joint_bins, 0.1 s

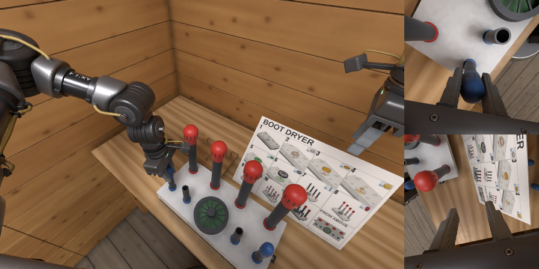R joints 145 38 -120 126 -72 38 -65, 406 -272 423, 0 0 -100, 84 -54 0, 40. L joints 102 30 -116 124 -58 -1 -98, 420 162 170, -2 -17 -99, -99 16 -1, 27. Torso joints 816. Base. Camera 127 11 693, 68 10 -72, 14 -99 0

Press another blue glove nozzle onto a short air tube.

129 129 128 129 128 128 129 92 130 128 129 131 127 129 131 0 128 128 128 128
